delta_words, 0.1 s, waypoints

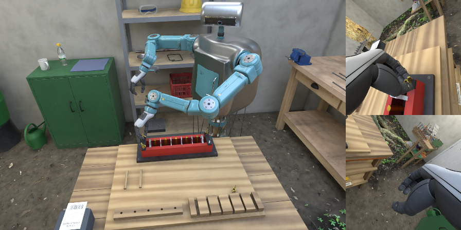R -237 659 1250, 0 100 0, -86 0 -52, 30, tips 15 24 124, 21 69 125, 4 70 125. L -181 751 927, 4 100 -3, 71 0 71, 9, tips 15 -34 125, 21 -57 125, 4 -59 126. Base. Camera 1716, -2 56 83, 100 3 0

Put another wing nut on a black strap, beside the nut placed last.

R right 0 tipaway 0 open 1t500500500i500500500m499501500 L down 4 tipleft 1 close 9t500493498i500503500m500503499 B500500500
